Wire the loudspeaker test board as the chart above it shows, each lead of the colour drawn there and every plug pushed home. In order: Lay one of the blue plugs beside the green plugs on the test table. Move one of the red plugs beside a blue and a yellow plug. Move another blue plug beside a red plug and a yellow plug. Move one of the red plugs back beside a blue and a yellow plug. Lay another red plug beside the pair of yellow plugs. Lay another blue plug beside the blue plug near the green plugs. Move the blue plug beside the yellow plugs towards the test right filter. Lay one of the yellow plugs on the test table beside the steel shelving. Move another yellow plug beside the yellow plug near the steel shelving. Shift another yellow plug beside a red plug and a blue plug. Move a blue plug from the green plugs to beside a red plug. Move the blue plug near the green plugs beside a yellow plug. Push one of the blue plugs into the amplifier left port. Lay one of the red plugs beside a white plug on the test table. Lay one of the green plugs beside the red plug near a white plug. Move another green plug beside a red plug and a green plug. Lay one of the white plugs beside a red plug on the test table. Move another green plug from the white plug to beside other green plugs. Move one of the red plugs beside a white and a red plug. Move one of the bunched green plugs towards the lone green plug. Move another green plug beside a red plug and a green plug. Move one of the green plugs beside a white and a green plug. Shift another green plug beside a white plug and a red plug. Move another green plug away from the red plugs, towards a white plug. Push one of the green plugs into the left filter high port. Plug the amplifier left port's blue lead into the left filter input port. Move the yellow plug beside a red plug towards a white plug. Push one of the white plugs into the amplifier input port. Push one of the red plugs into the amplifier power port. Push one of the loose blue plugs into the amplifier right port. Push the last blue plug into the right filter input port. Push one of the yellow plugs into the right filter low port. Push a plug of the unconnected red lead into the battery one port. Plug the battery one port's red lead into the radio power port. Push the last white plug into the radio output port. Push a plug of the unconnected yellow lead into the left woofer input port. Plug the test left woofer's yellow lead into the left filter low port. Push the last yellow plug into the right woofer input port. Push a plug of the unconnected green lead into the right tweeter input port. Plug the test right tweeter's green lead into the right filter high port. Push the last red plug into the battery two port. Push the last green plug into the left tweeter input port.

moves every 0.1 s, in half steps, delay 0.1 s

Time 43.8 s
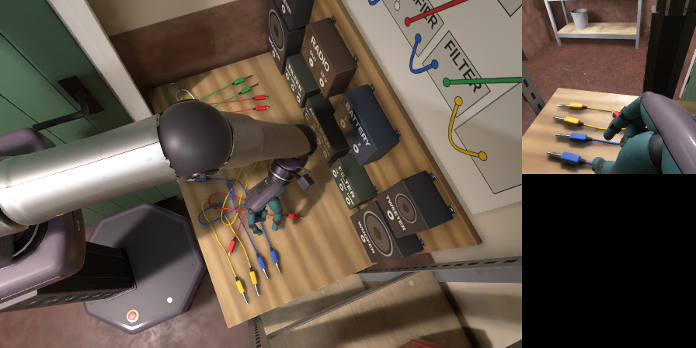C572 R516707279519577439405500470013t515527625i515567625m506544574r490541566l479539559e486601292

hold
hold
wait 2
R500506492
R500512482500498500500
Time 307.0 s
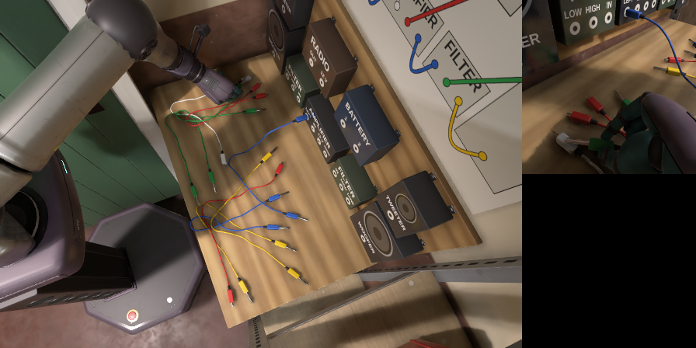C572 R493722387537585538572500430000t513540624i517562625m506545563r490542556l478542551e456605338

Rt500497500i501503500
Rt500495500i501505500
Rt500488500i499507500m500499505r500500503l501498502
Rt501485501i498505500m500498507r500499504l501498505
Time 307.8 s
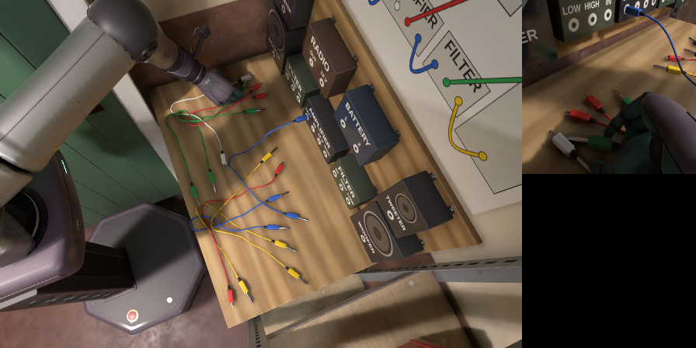C572 R493722387537585538572500430018t516523624i516568626m506543572r490541562l478539556e456606338

R499468494t500505500i500495499r500499503l501500503
R499454487t500515498i501489497m500500498r500499500l501500501
R498440479t500504500i499500500m500500501r500499502l501500502
R497430473t500502500i500498500r500500501l500500501
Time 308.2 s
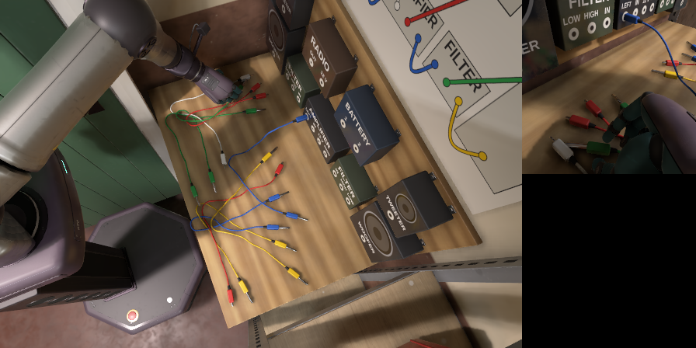C572 R493718386537585538572500430007t515529623i516560624m506543572r490540565l479539558e456603337

R498436471t500497501i499506501
R497448473
R498468481
hold
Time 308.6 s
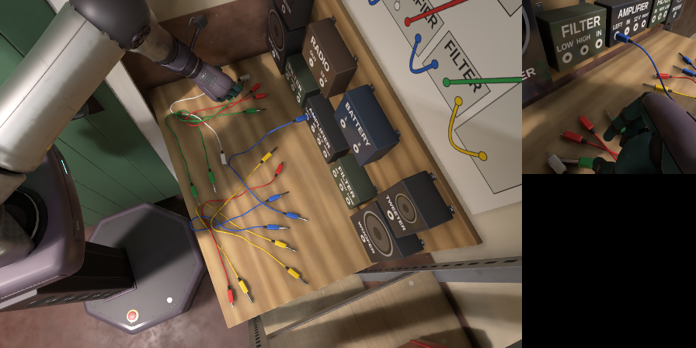C572 R492709382537585538572500430012t515527624i515565625m507543574r490540566l478539559e457593334

hold
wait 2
R499496494500504500500
R500492490500510500500
R504490482500520500500
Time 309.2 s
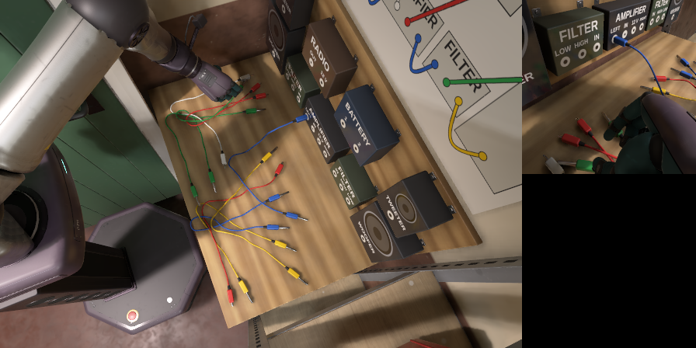C572 R492707381537585538571500430012t515527624i515566625m507543574r490540566l478539559e457591333

R505488475500528500500
R507488467500538500500
R506490460500546500500
R509494457500550500500
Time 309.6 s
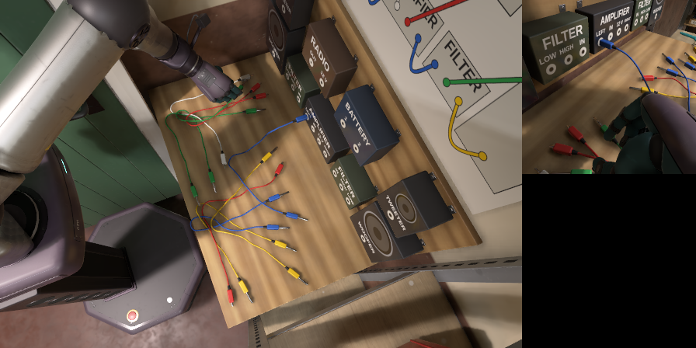C572 R493706378541585533562500422012t515527624i515566625m507543574r490540566l478539559e458591333

R507498457500550500500
R509502459500546500500
R507504465500542500500
R506504473500534500500
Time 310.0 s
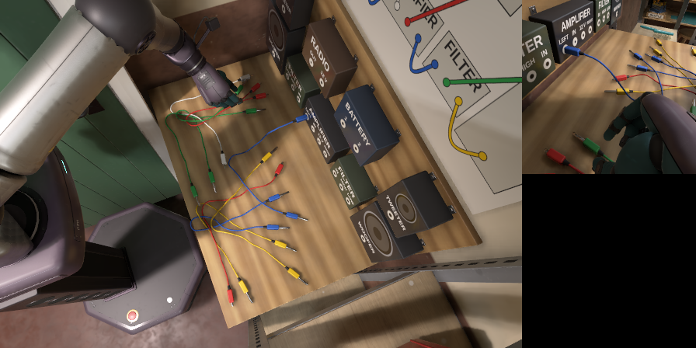C572 R495706372549585521539500408012t515527624i515566625m507543574r490540566l478539559e459594332

R504504480500524500500
R500502488500514500500
R500500492
hold
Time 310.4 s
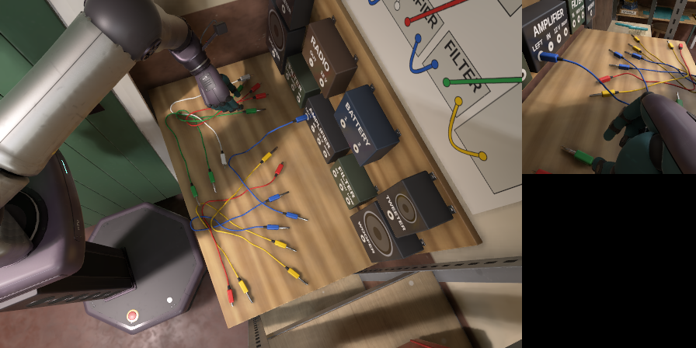C572 R496706368551585513525500403012t515527624i515566625m507543574r490540566l478539559e461596332

hold
R506508499
R512518500
R524538505500502500500
